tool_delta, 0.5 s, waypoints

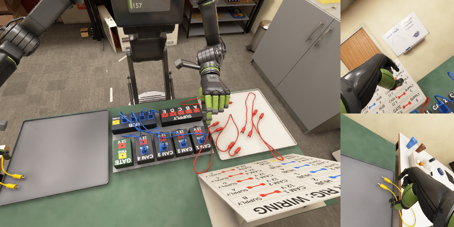R -532 558 142, 0 100 0, -15 0 -99, 43, tips 15 7 120, 15 87 121, 6 43 75, -10 40 66, -21 39 60. L 128 397 254, 0 68 -73, 3 73 68, 12, tips 15 -27 124, 15 -66 125, 6 -43 74, -10 -41 66, -21 -39 59. Base. Camera 625, 4 82 56, 100 -5 0

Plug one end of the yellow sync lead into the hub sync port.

R519483540500500500501t500500500i500500500m500500500r499500500l500500500 L500500500500500500501t500500500i500500500m500500500r500500499l501501499 B500500500
